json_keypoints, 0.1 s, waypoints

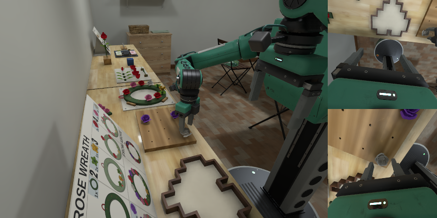R 484 -102 75, 0 0 -100, -79 -62 0, 54. L 409 200 326, 0 0 -100, 0 -100 0, 110. Camera 715 477 520, -19 -84 -51, -98 22 1
{"right": {"points": [484.0, -102.3, 194.9, 513.3, -79.6, 75.0, 455.3, -125.1, 74.9]}, "left": {"points": [409.3, 200.0, 445.7, 409.1, 135.1, 325.7, 409.1, 265.1, 325.8]}}

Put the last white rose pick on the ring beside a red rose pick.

{"right": {"points": [484.8, -102.1, 179.2, 513.7, -79.4, 59.2, 456.0, -125.1, 59.3]}, "left": {"points": [409.4, 199.2, 445.8, 409.3, 134.3, 325.8, 409.3, 264.3, 325.9]}}
